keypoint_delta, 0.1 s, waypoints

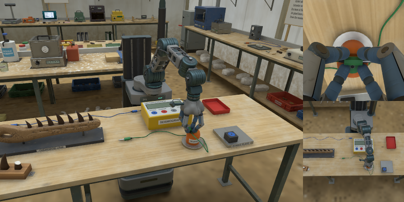R 198 601 925, 0 100 0, 64 0 77, 27, tips 0 -22 158, 22 0 158, 0 23 158, -22 0 158. Base. Camera 695, 1 44 90, 100 -1 0

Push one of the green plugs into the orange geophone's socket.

R500500500513501516487501485t500516491i475500485m500476486r526500486 B500500500
